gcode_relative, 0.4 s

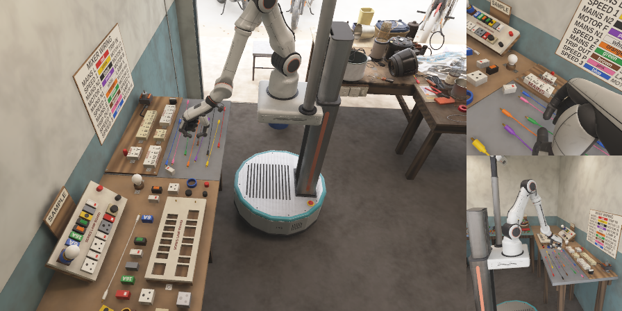R 493 288 87, 5 21 -98, 99 14 9, 7, tips 24 46 154, 25 88 157, 9 62 106, -14 57 94, -30 56 85. Base. Camera 201 1439 1132, 6 -70 -71, -100 -8 0

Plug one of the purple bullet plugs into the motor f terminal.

G91 G1 X-19.1 Y19.6 Z-32.2 A5.1 B5.0 C-10.2 S7.3
